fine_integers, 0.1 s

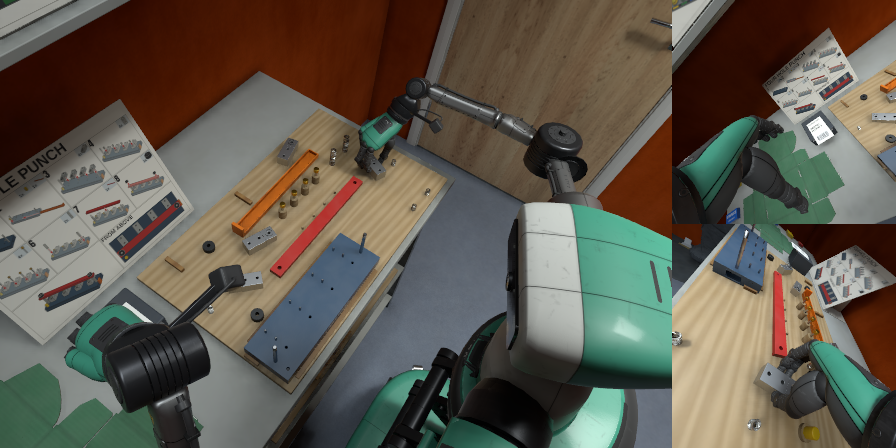R 538 -388 879, -1 2 -100, 41 91 2, 25, tips 15 27 124, 23 66 125, 6 66 125, -10 42 56, -22 42 51. L 491 338 1221, 0 0 -100, -100 0 0, 96, tips 15 12 123, 21 -106 124, 4 -106 125, -13 -107 122, -28 -104 102. Base. Camera 228 393 1813, 25 -50 -83, -83 -55 8
53780,-38755,87941,-6536,-30622,-286,2464,1516,2658,12413,2347,6622,12530,644,6621,12501,-1050,4213,5589,-2199,4163,5059,49129,33824,122078,22195,-22226,19,9600,1506,1203,12307,2109,-10567,12423,397,-10621,12530,-1254,-10690,12154,-2810,-10439,10221,0,0,0

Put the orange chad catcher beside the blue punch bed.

53786,-38738,87781,-6530,-30623,-313,986,1691,4741,11748,2277,5608,12243,543,5624,12127,-1072,4236,5564,-2159,4161,5052,49117,33849,122076,22194,-22225,23,9600,1506,1203,12307,2109,-10567,12423,397,-10621,12530,-1254,-10690,12154,-2811,-10439,10221,10,8,2
